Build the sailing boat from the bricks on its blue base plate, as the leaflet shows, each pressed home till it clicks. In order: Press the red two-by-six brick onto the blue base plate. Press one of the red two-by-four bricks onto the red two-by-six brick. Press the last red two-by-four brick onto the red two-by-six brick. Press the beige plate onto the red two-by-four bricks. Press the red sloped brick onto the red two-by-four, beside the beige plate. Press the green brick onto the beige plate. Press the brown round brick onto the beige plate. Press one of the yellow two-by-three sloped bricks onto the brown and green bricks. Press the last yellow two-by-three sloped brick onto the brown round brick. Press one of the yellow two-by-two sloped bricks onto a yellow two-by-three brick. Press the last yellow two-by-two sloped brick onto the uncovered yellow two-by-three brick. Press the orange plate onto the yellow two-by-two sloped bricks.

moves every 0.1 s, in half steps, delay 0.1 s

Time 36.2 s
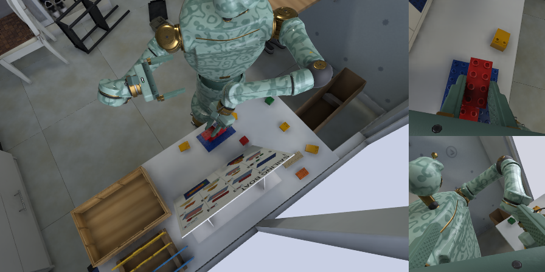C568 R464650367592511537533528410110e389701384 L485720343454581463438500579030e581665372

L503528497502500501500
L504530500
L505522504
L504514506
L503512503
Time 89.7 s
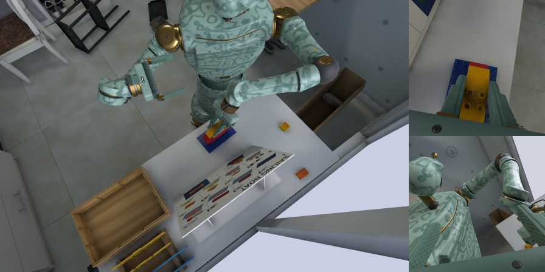C568 R464650368592511537533528410110e389701384 L488717343451579462438500579030e585663374

hold
hold
hold
hold
L499478502
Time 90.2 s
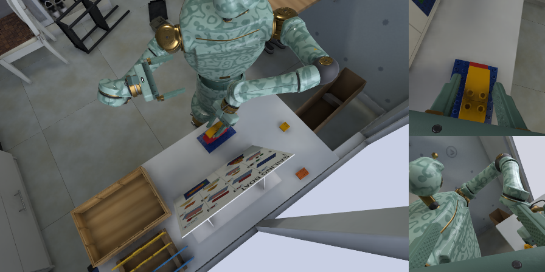C568 R464650367592511537533528410110e389701384 L488717343451579462438500579045e585663374

L500456504
L501456513500504500500
L506468524501512498500
L526482538503526497500
L552492548503538497500
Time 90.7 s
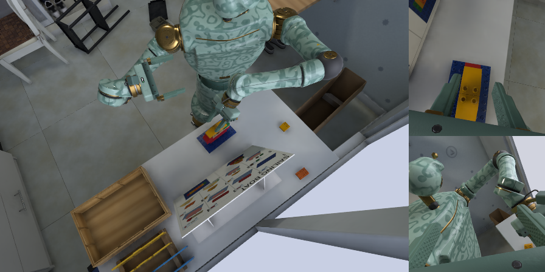C568 R464650367592511537533528410110e389701384 L489709347450579465443500582045e587658375

L577514544503544497500
L589532536502548494500
L581548546502548494500
L561554564502544494500
L529550571501532496500
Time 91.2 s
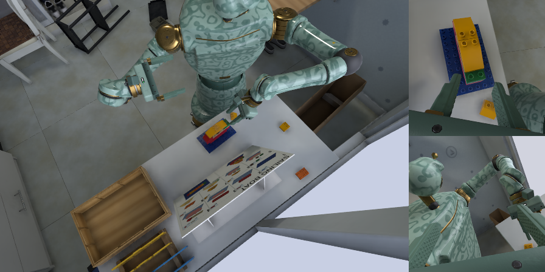C568 R464650367592511537533528410110e389701384 L509716359444582488480500598045e607664383

L502542563501520498500e507514503
L491536540501510498500
L495532519
L497526507
L499518504
